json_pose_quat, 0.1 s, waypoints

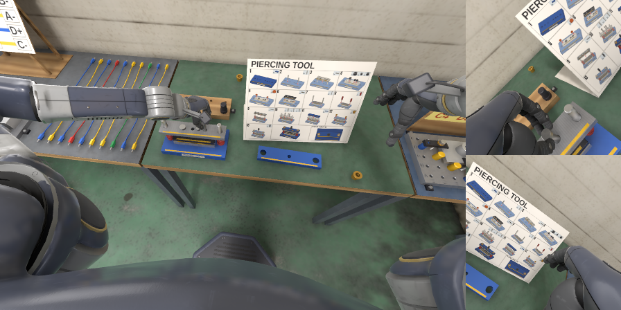R 431 -301 326, 0 0 -100, 100 0 0, 96, tips 15 -12 123, 21 106 124, 4 106 125, -13 107 122, -28 104 102. L 496 168 141, 1 -5 -100, -96 26 -2, 11, tips 15 -33 125, 24 -59 126, 7 -59 125, -10 -43 56, -22 -42 51. Base. Head 8 62. Camera 97 9 694, 46 7 -88, 14 -99 0
{"right": {"position": [0.431, -0.301, 0.326], "rotation": [0.001, -0.707, -0.707, 0.001], "gripper": 0.096, "thumb": [0.015, -0.012, 0.123], "index": [0.021, 0.106, 0.124], "middle": [0.004, 0.106, 0.125], "ring": [-0.013, 0.107, 0.122], "little": [-0.028, 0.104, 0.102]}, "left": {"position": [0.496, 0.168, 0.141], "rotation": [0.013, 0.606, -0.795, 0.023], "gripper": 0.011, "thumb": [0.015, -0.033, 0.125], "index": [0.024, -0.059, 0.126], "middle": [0.007, -0.059, 0.125], "ring": [-0.010, -0.043, 0.056], "little": [-0.022, -0.042, 0.051]}, "base": [0.000, 0.000, 0.000], "head": [0.139, 1.081]}

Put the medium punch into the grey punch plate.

{"right": {"position": [0.431, -0.300, 0.326]}, "left": {"position": [0.496, 0.167, 0.126], "rotation": [0.010, 0.607, -0.795, 0.019], "gripper": 0.000, "thumb": [0.016, -0.043, 0.121], "index": [0.022, -0.052, 0.123], "middle": [0.006, -0.056, 0.123], "ring": [-0.010, -0.042, 0.057], "little": [-0.021, -0.041, 0.051]}, "head": [0.137, 1.071]}
